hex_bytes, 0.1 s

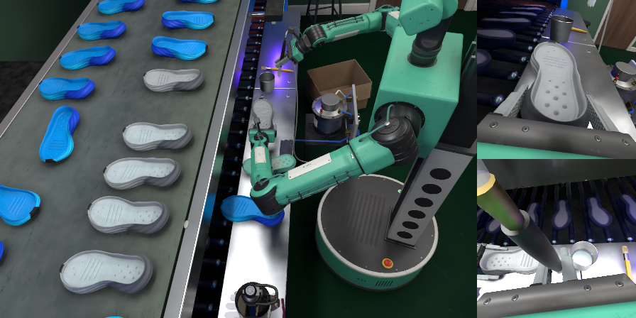R 73 1019 1342, -80 61 1, 0 -2 100, 15. L -11 1197 1119, 11 40 91, 99 2 -13, 93. Base. Camera 1920, -8 78 62, 99 11 0

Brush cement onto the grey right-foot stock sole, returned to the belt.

800800800800800800FF48008008008008008002D8800800800
